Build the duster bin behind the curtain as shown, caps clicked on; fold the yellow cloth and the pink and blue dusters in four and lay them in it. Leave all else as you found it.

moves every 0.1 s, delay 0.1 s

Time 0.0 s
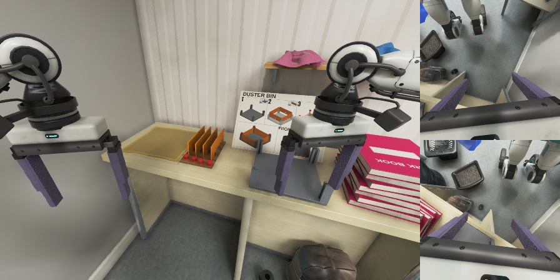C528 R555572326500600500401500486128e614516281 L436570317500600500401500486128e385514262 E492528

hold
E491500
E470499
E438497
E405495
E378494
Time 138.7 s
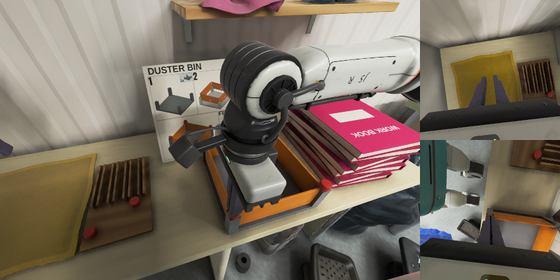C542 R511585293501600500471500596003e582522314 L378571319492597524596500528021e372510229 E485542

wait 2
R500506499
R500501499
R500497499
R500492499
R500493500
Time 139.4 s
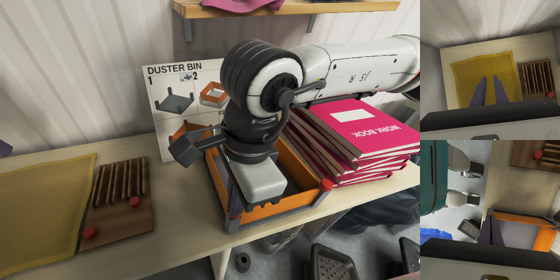C542 R511584292501600499471501596002e582521314 L378571319492597524596500528021e372510228 E485542

hold
hold
R493499500500501501535
R485498500500502502500
R477497499500503502500
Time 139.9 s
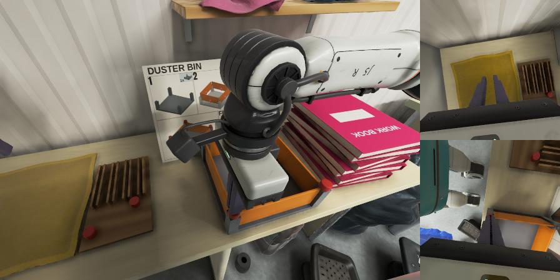C542 R510582292500600499472501596002e582521314 L378571319492597524596500528021e372510228 E485542

R470496499500505503500
R461495499499506505500
R455494498499506506500
R452494498499506506500e465492502
R452494498500507506500e465492500
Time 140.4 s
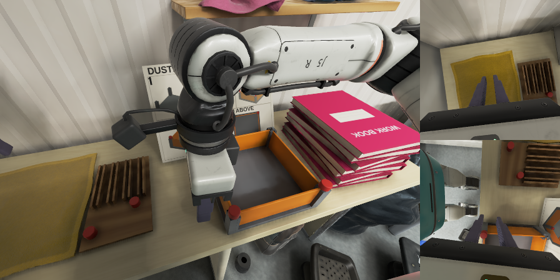C542 R492580291493600499481500598037e567519316 L378571319492597524596501528021e372510228 E485542

R452497498500507506500
R452501498500506505500
R453506499500506505500
R453509499500505505500
R453510499500505505500
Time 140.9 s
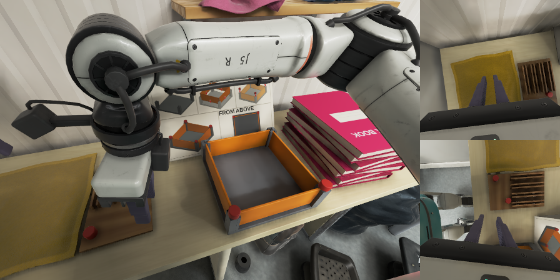C542 R465579290484599499493500600037e547517316 L378571319492597524596501528021e372510228 E485542

R453510498500505504500
R454510498500505504500
R454511499501505505500
R456515499501505505500
R461520499500505504500
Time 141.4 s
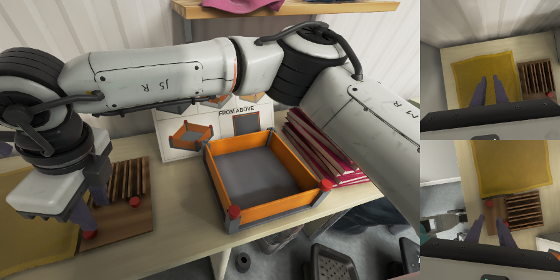C542 R440585289478597501502500600037e527521311 L378571319492597524596501528021e372510228 E485542

R476525500
R491528501
R499525502
R501518500
R500509500
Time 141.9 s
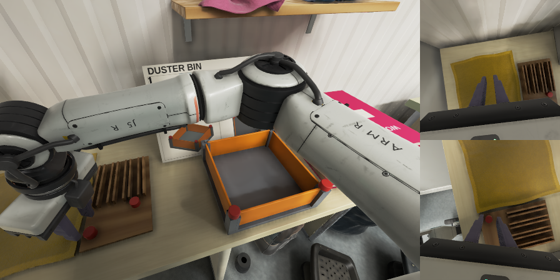C542 R429598289475597502507500600037e518528307 L378571319492597524596500528021e372510228 E485542

hold
hold
hold
R501501500
R501503500
R500505500
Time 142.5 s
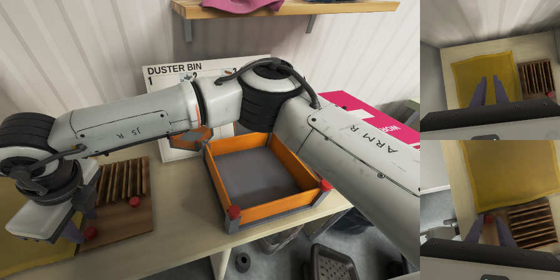C542 R429600289474597502507500600037e518529308 L378571319492597524596500528021e372510228 E485542

R500505500
R500505499
R500506499
R500506499
R500506499
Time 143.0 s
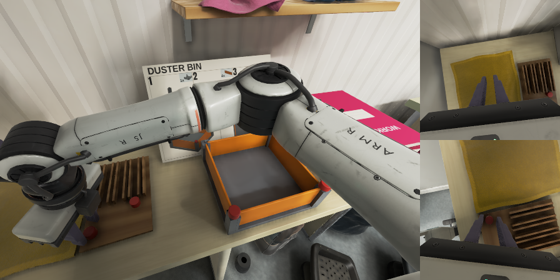C542 R429603289474597502507500600037e518531308 L378571319492597524596500528021e372510228 E485542

R500506499
R500505500
R500504500
R500503500
hold
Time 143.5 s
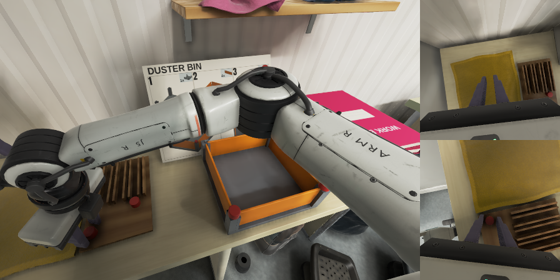C542 R429606288474597502507500600037e518532308 L378571319492597524596500528021e372510228 E485542

hold
hold
R500500500500500500497
R500500500500500500496
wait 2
R500500500500500500497
hold
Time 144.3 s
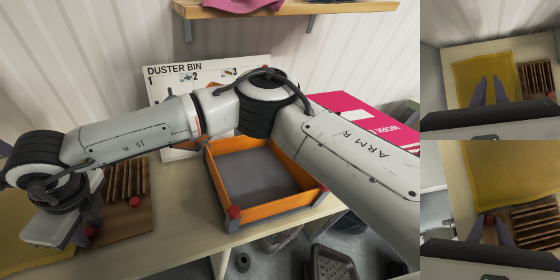C542 R429606288474597502507500600033e518532308 L378571319492597524596500528021e372510228 E485542

R500500500500500500497
hold
R500500500500500500497
hold
R500500500500500500497
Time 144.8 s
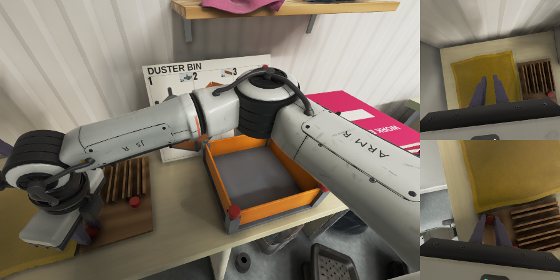C542 R429606288474597502507500600025e518532308 L378571319492597524596500528021e372510228 E485542

hold
hold
R500500500500500500496
R500500500500500500508
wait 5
R501493500
R502485501
R503477501
R503471500
R503462501
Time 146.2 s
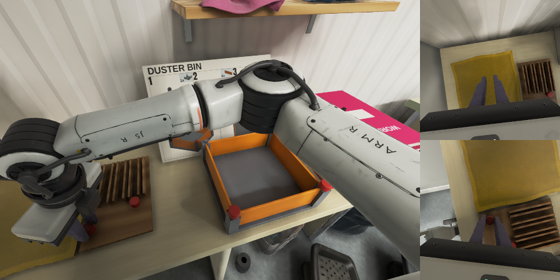C542 R430600288474597502507500600024e519529308 L378571319492597524596500528021e372510228 E485542

R506458503500501500500
R515464511500505500500
R525475519500510500500
R531486524500514500500
R534494527500516500500
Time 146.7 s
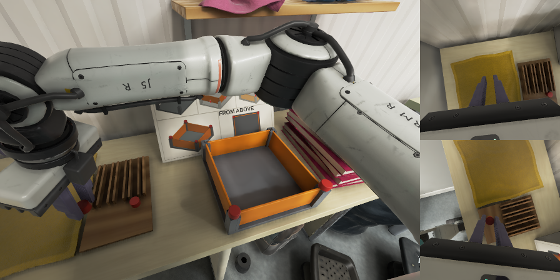C542 R436582293474596504515500599024e527520310 L378571319493597524596500528021e372510228 E485542

R535497528500517499500
R535498529500517499500
R535498529500517499500e533492505
R536498529500517499500
R535498530500516500500
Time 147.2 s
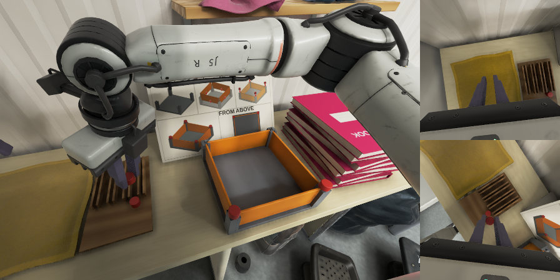C542 R455579309476596512545500589024e545516315 L378571319493597524596500528021e372510228 E485542

R535499533500516500500
R534499534500516499500
R533500534500516499500
R533500535500516500500
R534500536500516500500
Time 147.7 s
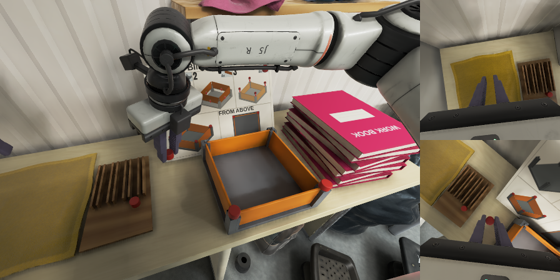C542 R474578327481596518570500572024e562516316 L378571319493597524596500528021e372510228 E485542

R534500535500516500500
R532501534500515500500
R527505529500513499500
R521510521500510499500
R512513512501505500500
